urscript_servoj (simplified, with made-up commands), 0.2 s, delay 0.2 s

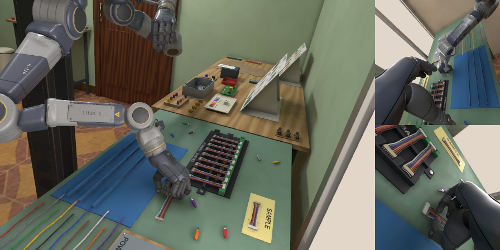R joints 92 48 -110 107 13 -61 37, 433 -350 -1, -2 -21 -98, 99 -14 1, 3, tips 18 33 106, 19 58 108, 7 44 65, -11 43 57, -22 42 52. L joints 40 67 -48 131 95 -84 4, 289 22 317, 4 -25 -97, -17 95 -26, 96, tips 15 12 123, 21 -106 124, 4 -106 125, -13 -107 122, -28 -104 102. Torso joints 582. Base. Camera 487 -895 490, -6 90 -44, 98 12 12
right: servoj([1.6129, 0.8438, -1.9279, 1.8607, 0.2274, -1.0728, 0.6407])
right: rq_move(247)
right: set_thumb([0.018, 0.033, 0.106])
right: set_index([0.019, 0.058, 0.108])
right: set_middle([0.007, 0.044, 0.065])
right: set_ring([-0.011, 0.043, 0.057])
right: set_little([-0.022, 0.042, 0.052])
left: servoj([0.7017, 1.1726, -0.8328, 2.2814, 1.6586, -1.4742, 0.0664])
left: rq_move(0)
left: set_thumb([0.015, 0.012, 0.123])
left: set_index([0.021, -0.106, 0.124])
left: set_middle([0.004, -0.106, 0.125])
left: set_ring([-0.013, -0.107, 0.122])
left: set_little([-0.028, -0.104, 0.102])
set_torso([0.582])
set_base([0.000, 0.000, 0.0000])

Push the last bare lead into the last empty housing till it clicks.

right: servoj([1.6084, 0.8415, -1.9251, 1.8654, 0.2255, -1.0807, 0.6430])
right: rq_move(255)
right: set_thumb([0.018, 0.036, 0.105])
right: set_index([0.019, 0.053, 0.105])
right: set_ring([-0.010, 0.043, 0.057])
right: set_little([-0.021, 0.042, 0.052])
